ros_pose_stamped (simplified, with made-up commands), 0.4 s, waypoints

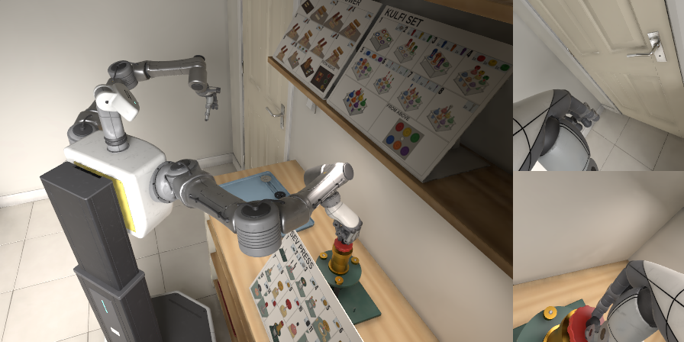R 268 -712 239, 0 0 -100, -14 -99 0, 2, tips 16 37 134, 17 63 135, 7 49 67, -11 47 60. L 661 83 318, 0 0 -100, -94 -35 0, 104, tips 9 10 133, 25 -112 135, 6 -113 135, -11 -113 131. Base. Camera -556 -848 1083, 70 40 -59, 49 -87 1
right_pose: {position: {x: 0.2683, y: -0.7116, z: 0.2390}, orientation: {x: 0.997, y: -0.072, z: 0.001, w: 0.001}}
right_gripper: {position: 0.0022}
right_thumb: {thumb_x: 0.0164, thumb_y: 0.0374, thumb_z: 0.1338}
right_index: {index_x: 0.0172, index_y: 0.0628, index_z: 0.1352}
right_middle: {middle_x: 0.0070, middle_y: 0.0487, middle_z: 0.0674}
right_ring: {ring_x: -0.0108, ring_y: 0.0469, ring_z: 0.0604}
left_pose: {position: {x: 0.6608, y: 0.0830, z: 0.3184}, orientation: {x: -0.820, y: 0.572, z: 0.001, w: 0.000}}
left_gripper: {position: 0.1037}
left_thumb: {thumb_x: 0.0088, thumb_y: 0.0099, thumb_z: 0.1331}
left_index: {index_x: 0.0249, index_y: -0.1125, index_z: 0.1348}
left_middle: {middle_x: 0.0065, middle_y: -0.1126, middle_z: 0.1353}
left_ring: {ring_x: -0.0114, ring_y: -0.1132, ring_z: 0.1313}
base: {forward: 0.0000, left: 0.0000, turn_left: 0.000}

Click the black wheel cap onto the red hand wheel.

right_pose: {position: {x: 0.2679, y: -0.7122, z: 0.2437}, orientation: {x: 0.997, y: -0.072, z: 0.000, w: 0.000}}
right_gripper: {position: 0.0000}
right_thumb: {thumb_x: 0.0193, thumb_y: 0.0645, thumb_z: 0.1230}
right_index: {index_x: 0.0222, index_y: 0.0369, index_z: 0.1235}
right_middle: {middle_x: 0.0070, middle_y: 0.0487, middle_z: 0.0673}
left_pose: {position: {x: 0.6613, y: 0.0818, z: 0.3183}, orientation: {x: -0.820, y: 0.572, z: 0.001, w: 0.000}}
